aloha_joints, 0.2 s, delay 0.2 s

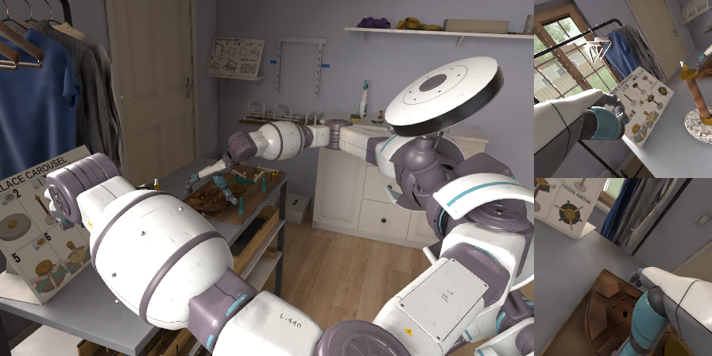R joints 109 75 -74 114 53 -73 64, 737 -444 847, 1 0 -100, 93 -36 1, 119, tips 21 -41 133, 30 157 134, 6 157 135. L joints 124 50 -70 85 98 -53 -13, 912 201 1064, 24 -23 -94, -66 67 -33, 0, tips 45 -96 117, 40 -136 150, 7 -49 81. Torso joints 288. Base. Camera 538 864 1469, 0 -93 -37, -100 -1 4
[2.165, 0.868, -1.224, 1.485, 1.714, -0.923, -0.226, 0.00, 0.045, -0.096, 0.117, 0.040, -0.136, 0.150, 0.007, -0.049, 0.081, 1.900, 1.309, -1.288, 1.984, 0.925, -1.279, 1.114, 1.00, 0.021, -0.041, 0.133, 0.030, 0.157, 0.134, 0.006, 0.157, 0.135, 0.288, 0.000, 0.000, 0.000]

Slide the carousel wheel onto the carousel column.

[2.165, 0.868, -1.224, 1.484, 1.714, -0.923, -0.226, 0.00, 0.045, -0.096, 0.117, 0.040, -0.136, 0.149, 0.007, -0.050, 0.081, 1.889, 1.309, -1.291, 1.982, 0.914, -1.269, 1.120, 1.00, 0.021, -0.041, 0.133, 0.030, 0.157, 0.134, 0.006, 0.157, 0.135, 0.288, 0.000, 0.000, 0.000]
